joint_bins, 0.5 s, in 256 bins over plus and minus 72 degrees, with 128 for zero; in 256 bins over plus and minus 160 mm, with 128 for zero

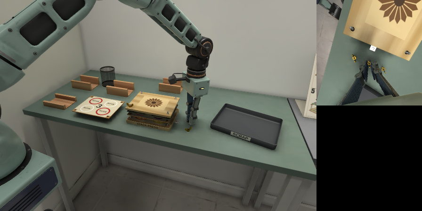R joints 23 52 -9 77 9 52 12, 559 -282 21, 0 0 -100, 72 70 1, 11. Torso joints 302. Base. Camera -114 -443 478, 79 35 -51, 41 -91 1

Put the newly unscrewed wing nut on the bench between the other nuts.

128 128 128 128 128 128 128 42 128 128 128 128
